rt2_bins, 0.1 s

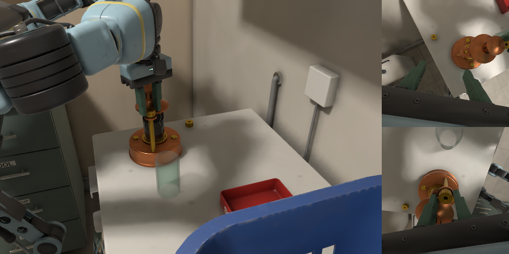R 490 4 174, 0 0 -100, -80 -60 0, 31. L 461 195 239, 37 -17 -91, -41 -91 0, 72. Base. Camera 553 -681 537, 5 85 -52, 100 -6 -1

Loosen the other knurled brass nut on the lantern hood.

0 128 128 128 128 128 90 184 128 128 128 128 128 128 89 128 128 128
